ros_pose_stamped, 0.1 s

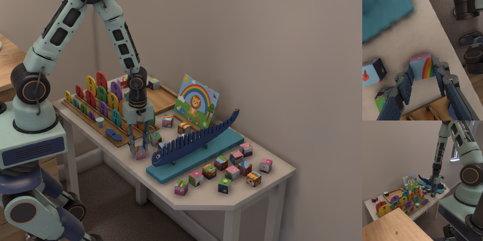R 367 -63 48, 0 1 -100, -100 4 0, 35. Base. Camera -292 -1671 1312, 38 74 -55, 89 -45 1
pose: {position: {x: 0.3674, y: -0.0630, z: 0.0484}, orientation: {x: -0.692, y: 0.722, z: 0.004, w: 0.001}}
gripper: {position: 0.0349}
base: {forward: 0.0000, left: 0.0000, turn_left: 0.000}

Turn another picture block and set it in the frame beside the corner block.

pose: {position: {x: 0.3677, y: -0.0626, z: 0.0534}, orientation: {x: -0.692, y: 0.722, z: 0.004, w: 0.001}}
gripper: {position: 0.0250}
